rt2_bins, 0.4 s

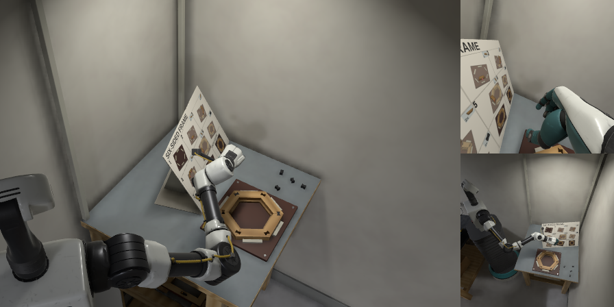R 528 -598 177, 43 -6 -90, 62 -70 34, 28, tips 15 17 124, 15 77 125, 6 43 74, -10 40 66, -22 39 60. Base. Camera -589 -177 1390, 67 -26 -70, -29 -95 7

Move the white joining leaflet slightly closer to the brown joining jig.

0 150 139 156 92 144 164 181 128 128 128 128 128 128 128 128 128 128 128 128 128 128 128 128 128 128
